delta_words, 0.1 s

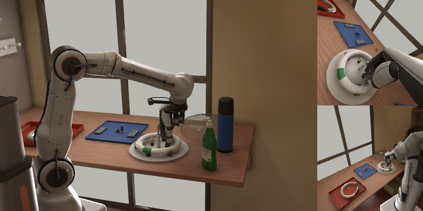R 19 609 1405, -2 100 -1, -20 0 98, 7, tips 22 50 176, 35 80 179, 8 76 178, -14 61 80, -31 60 72. Base. Camera 1433, -1 31 95, 100 3 0

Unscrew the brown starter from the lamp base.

R left 1 near 1 cw 1 open 2t500499500i500500500m500501500r500499500l501500500 B500500500
